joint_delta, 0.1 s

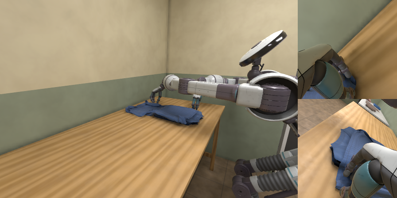R joints 111 72 -75 124 110 -64 -41, 561 -212 53, 0 0 -100, 3 100 0, 28, tips 22 34 153, 30 82 155, 6 82 155. L joints 126 -10 -95 39 57 -72 52, 994 -198 47, 1 20 -98, -100 1 -1, 27, tips 21 -34 153, 30 -81 155, 6 -82 155. Torso joints 283. Base. Camera 205 1107 454, 54 -80 -24, -83 -56 0

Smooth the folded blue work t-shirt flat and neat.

R493500498500495505497499t500499500i500501500 L495495500486498507494491t501492499i500505499m500503499 B500500500
